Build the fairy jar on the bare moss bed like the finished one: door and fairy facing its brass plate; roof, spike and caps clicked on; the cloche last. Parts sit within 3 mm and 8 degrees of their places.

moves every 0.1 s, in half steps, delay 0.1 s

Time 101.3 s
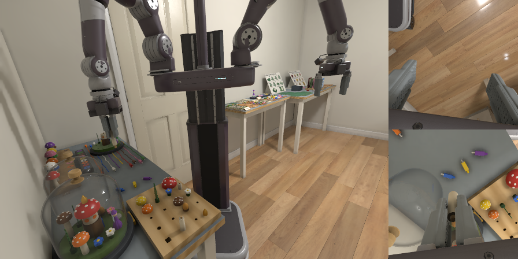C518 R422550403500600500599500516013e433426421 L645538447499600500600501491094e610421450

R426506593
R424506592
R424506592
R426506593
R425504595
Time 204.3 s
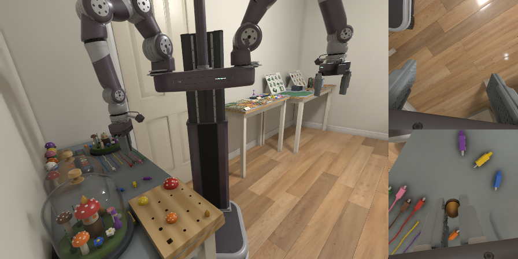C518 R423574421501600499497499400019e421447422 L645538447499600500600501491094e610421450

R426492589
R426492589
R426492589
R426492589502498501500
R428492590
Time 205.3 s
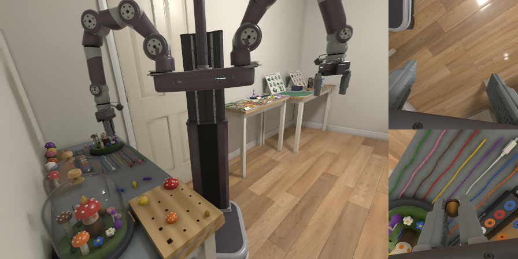C518 R385570468501600499498499400019e400445468 L645538447499600500600501491094e610421450

R435492598503500499500
R436492597
R436490597
R438490596
R441492591
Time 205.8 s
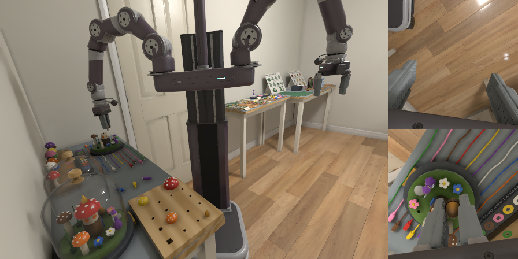C518 R368568494502600500498500400019e398449485 L645538447499600500600501491094e610421450

R448498583
R456510569
R467526552
R479550532
R490570517
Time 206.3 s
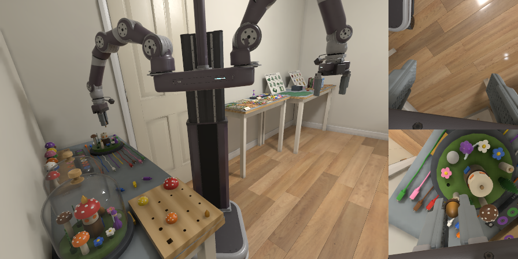C518 R355570514502600500498500400019e396460495 L645538447499600500600501491094e610421450

R497576505
R497570501
R499556497
R499540497e535578481 Le502500501
R499520497
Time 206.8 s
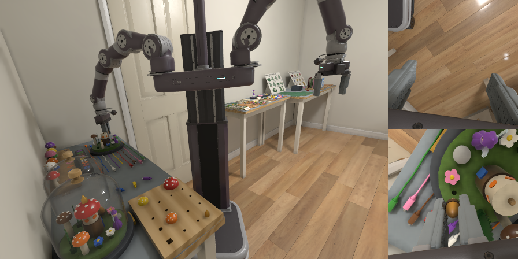C518 R354587516502600500498500400019e394477497 L645538447499600500600501491094e610421450

hold
hold
hold
R501500498
hold
R502500497
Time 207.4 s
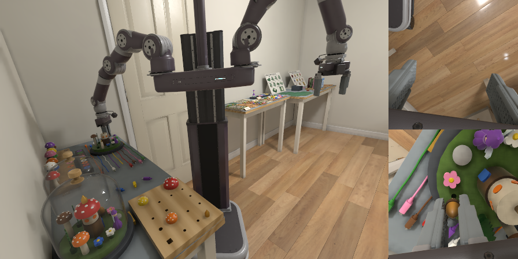C518 R353590516501600500498500400019e399485495 L645538447499600500600501491094e610420450

R503500495
hold
hold
hold
R501506498
R500514500
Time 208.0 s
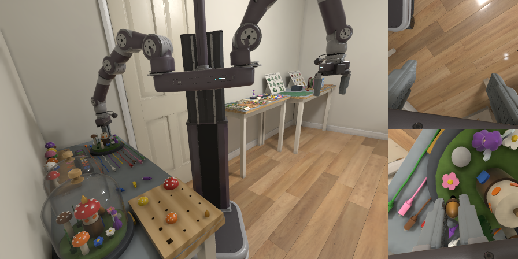C518 R354590515501600500498500400019e399485495 L645538447499600500600501491094e610420450

R498518499
R498516499
hold
hold
hold
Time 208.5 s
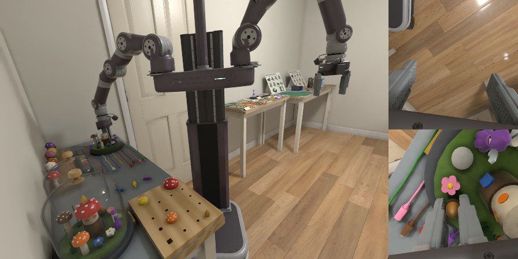C518 R354594516501600500498500400019e399489495 L645538447499600500600501491094e610420450

hold
R501506498
R499510497500500500510
R499506497500500500508
R501502498
hold
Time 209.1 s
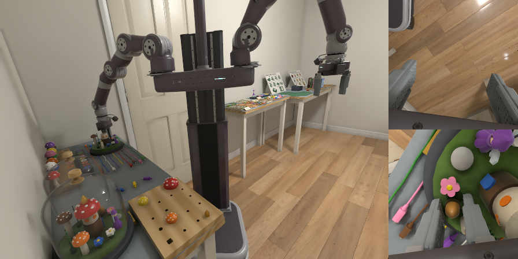C518 R354596515502600500498500400027e399490495 L645538447499600500600501491094e610420450

R501494498
R499478497
R501458498
R501434498
R501418498
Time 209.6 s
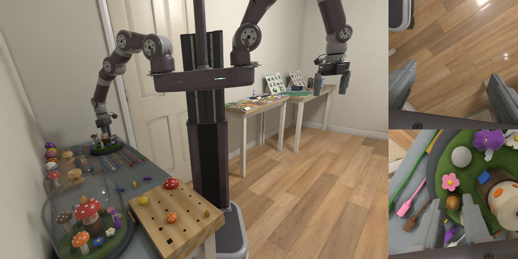C518 R354590516501600500498500400027e399486495 L645538447500600500600501491094e610420450

R503412495
R505416491
R512432479
R524452463
R539474442501498498500
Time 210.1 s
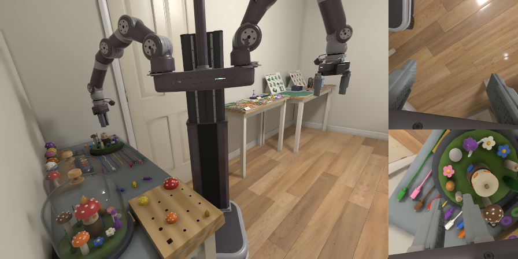C518 R356570513501600501498501400027e400465493 L645538447499600500600501491094e610420450

R552490424
R559500412498498499500
R562504407498496499500
R566506404
R566506404498498499500
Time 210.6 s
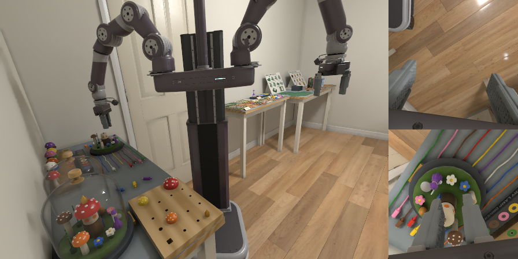C518 R370568492501600501500501400027e406453483 L645538447500600500600501491094e610420450

R566508404498498499500
R566508404498496499514e525486445 Le502500501
R566506404e527488444
R566506404498498499500e523488442 Le500500500
R565508406498498499500e520492440
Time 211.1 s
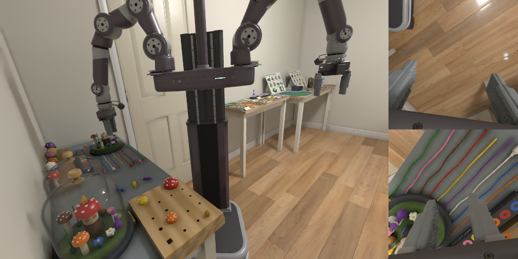C518 R388570468501600501502501400041e412448468 L645538447499600500600501491094e610420450

R565508406498496499500e526496436
R565506406e519494432 Le500498500
R568508405498498499500e515496428 Le498502499
R568508405498498499500
R565506406498496499500
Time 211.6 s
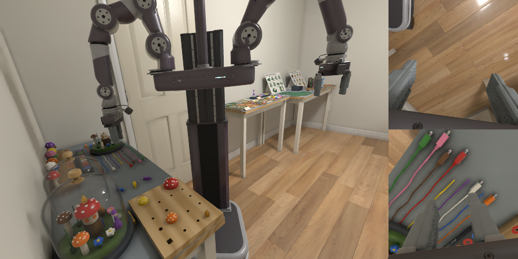C518 R406572444501600501505501400041e418446450 L645538447499600500600501491094e610420450

R567506407
R568508405498498499500
R569508408498496499500
R565506406e566510437
R563504405e572510445
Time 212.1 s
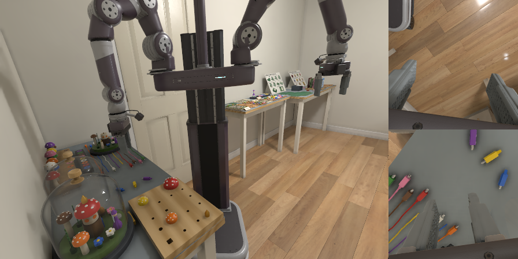C518 R425574420501600501508501400041e428447428 L645538447499600500600501491094e610420450

R565504406498498499500e571512451 Le499502502
R565504406498496499500e567512454 Le502500501
R566504404e563516456 Le503500502
R568504405498498499500e560518459 Le503500502
R570506406498496499500e556518452
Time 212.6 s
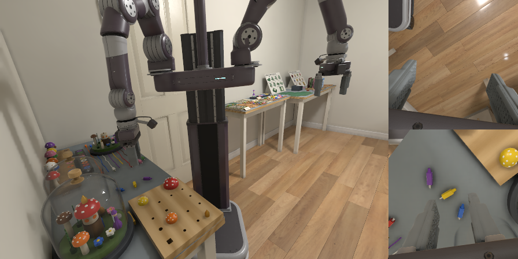C518 R442575396500600501510501401041e445450414 L645538447499600500600501491094e610420450

R570506406
R570506406
R569506408499498497500
R568508410499496497500
R563512414
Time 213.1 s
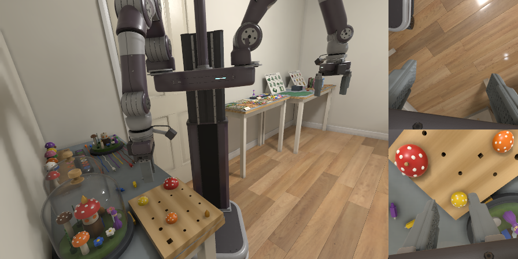C518 R461577372500600502512502401041e459456402 L645538447499600500600501491094e610420450

R559518421497498498500
R550528435497498498500
R540534449498498499500
R527532463
R517524475
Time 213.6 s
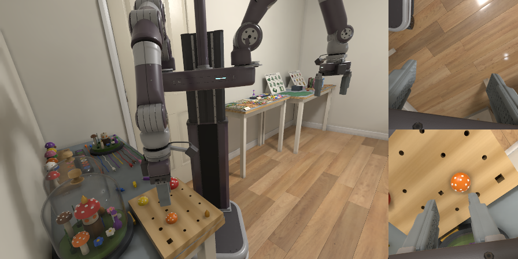C518 R475584355500600501514501401041e469469395 L645538447499600500600501491094e610420450

R509514489
hold
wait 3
R497498501
R496498502
hold
